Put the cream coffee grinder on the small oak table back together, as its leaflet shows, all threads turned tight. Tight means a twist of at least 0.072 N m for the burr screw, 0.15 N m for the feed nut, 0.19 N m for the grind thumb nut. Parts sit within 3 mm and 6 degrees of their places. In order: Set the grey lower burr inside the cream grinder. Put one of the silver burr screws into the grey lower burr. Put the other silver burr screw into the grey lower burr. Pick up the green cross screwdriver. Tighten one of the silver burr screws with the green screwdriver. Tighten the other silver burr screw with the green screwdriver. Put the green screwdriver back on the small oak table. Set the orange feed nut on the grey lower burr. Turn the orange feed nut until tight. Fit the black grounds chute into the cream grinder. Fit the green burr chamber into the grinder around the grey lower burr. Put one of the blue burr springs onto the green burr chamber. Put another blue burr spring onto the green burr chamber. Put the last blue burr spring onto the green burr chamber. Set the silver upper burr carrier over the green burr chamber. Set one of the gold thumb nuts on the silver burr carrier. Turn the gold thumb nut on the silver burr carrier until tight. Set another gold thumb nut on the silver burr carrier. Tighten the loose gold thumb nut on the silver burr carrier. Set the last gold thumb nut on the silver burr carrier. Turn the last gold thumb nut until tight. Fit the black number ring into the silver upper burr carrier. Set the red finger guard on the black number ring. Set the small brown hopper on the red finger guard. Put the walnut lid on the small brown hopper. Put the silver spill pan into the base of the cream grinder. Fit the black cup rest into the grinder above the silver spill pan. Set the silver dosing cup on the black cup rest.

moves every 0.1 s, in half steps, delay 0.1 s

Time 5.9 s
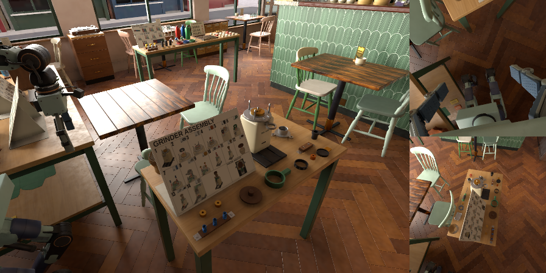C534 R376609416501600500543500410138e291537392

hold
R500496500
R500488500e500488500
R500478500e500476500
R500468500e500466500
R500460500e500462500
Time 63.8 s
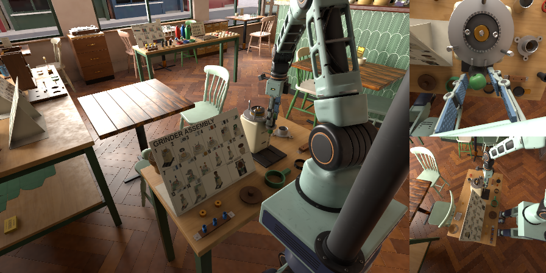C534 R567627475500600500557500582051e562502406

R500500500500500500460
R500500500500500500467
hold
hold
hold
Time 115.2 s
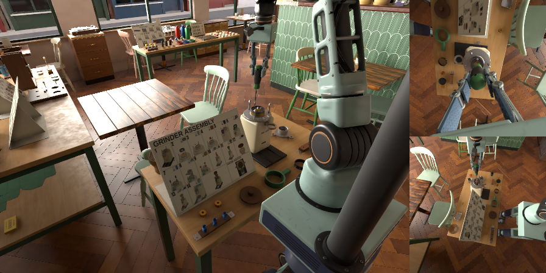C534 R550578489501600503416499555032e564499401

R497502501500500500500
R497504501
R499510502
R500512500500504500500
R500510500500520500500
R499506502500542500500
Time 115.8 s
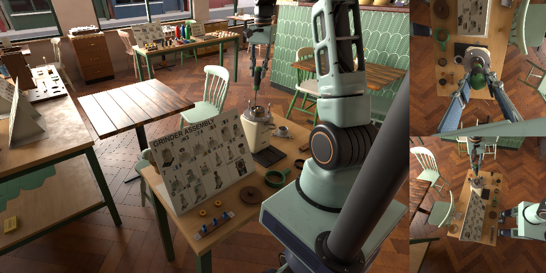C534 R549580489501600503418499557032e564499401

R499504502502570501500
R499504502502594501500
R499504502502604501500
R501504503502606501500
R502504501502608501500
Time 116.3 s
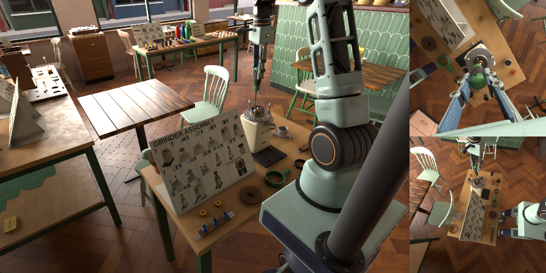C534 R549580489502600502482499598032e560500402

R502504501502606501500
R500504500500606500500
R499504502500606500500
R500504500500606500500
R500504500500606500500e477506501
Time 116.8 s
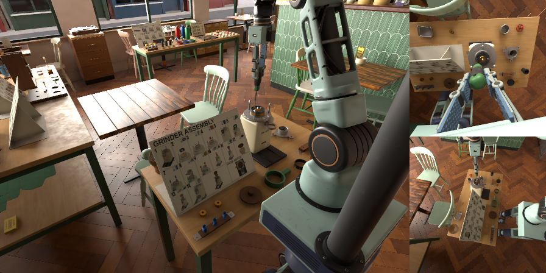C534 R550580489501600499574500567032e556501403

R500504500501606498500
R498504499501606498500
R500504500500606500500
R500504500500606500500
R498504499500606500500
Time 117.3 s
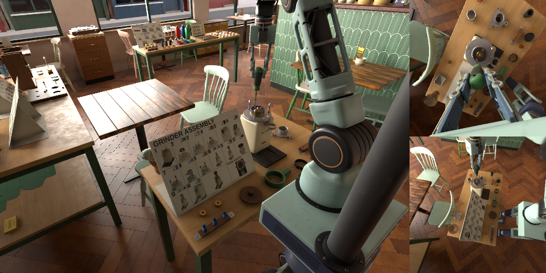C534 R550580489499600498596501474032e551502403

R498504499500606500500
R498504499500606500500
R498504499498608499500
R498504499498608499500
R498504499500606500500
